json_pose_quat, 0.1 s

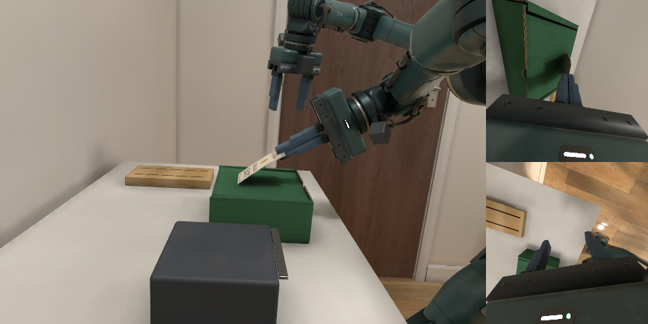R 468 -245 180, 10 -15 -98, -85 -53 0, 66. L 493 -3 122, 87 0 -50, 50 0 87, 0. Base. Camera 556 578 243, 1 -97 -24, -100 -2 5
{"right": {"position": [0.468, -0.245, 0.180], "rotation": [0.042, 0.872, -0.482, 0.078], "gripper": 0.066}, "left": {"position": [0.493, -0.003, 0.122], "rotation": [0.355, 0.612, 0.613, 0.352], "gripper": 0.000}, "base": [0.000, 0.000, 0.000]}

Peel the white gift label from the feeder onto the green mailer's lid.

{"left": {"position": [0.497, -0.004, 0.120]}}
